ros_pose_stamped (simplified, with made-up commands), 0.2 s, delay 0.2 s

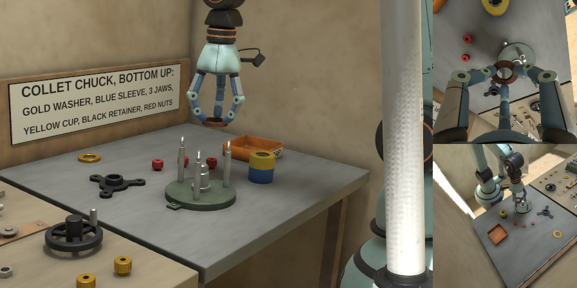R 358 53 163, 0 1 -100, -49 87 1, 38, tips 0 -25 145, 24 13 146, -25 14 146. Base. Camera -307 941 434, 57 -77 -29, -79 -61 6
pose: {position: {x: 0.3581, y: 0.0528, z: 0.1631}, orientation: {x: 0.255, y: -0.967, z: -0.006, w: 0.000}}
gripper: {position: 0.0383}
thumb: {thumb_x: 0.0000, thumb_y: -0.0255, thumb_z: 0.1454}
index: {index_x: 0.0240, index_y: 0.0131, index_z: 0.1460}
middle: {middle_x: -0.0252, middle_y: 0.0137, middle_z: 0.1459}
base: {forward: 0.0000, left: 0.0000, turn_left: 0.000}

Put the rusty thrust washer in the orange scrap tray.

pose: {position: {x: 0.3849, y: -0.0432, z: 0.1627}, orientation: {x: 0.255, y: -0.967, z: -0.003, w: 0.001}}
gripper: {position: 0.0239}
thumb: {thumb_x: 0.0000, thumb_y: -0.0095, thumb_z: 0.1384}
index: {index_x: 0.0019, index_y: 0.0011, index_z: 0.1340}
middle: {middle_x: -0.0032, middle_y: 0.0017, middle_z: 0.1349}
base: {forward: -0.0001, left: 0.0000, turn_left: 0.000}
